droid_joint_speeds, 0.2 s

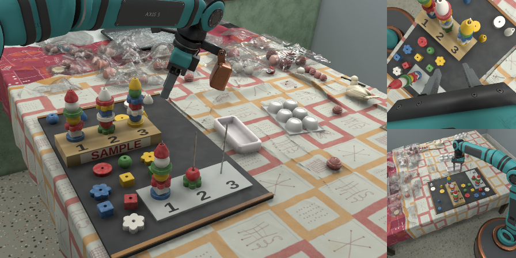R joints -31 11 89 16 92 53, 602 396 196, -31 13 -94, 39 92 -1, 52. Camera 337 -487 636, 31 80 -52, 94 -33 7

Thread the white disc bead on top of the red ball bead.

[-0.33, 0.25, -0.32, -0.10, 0.13, -0.24, 0.52]
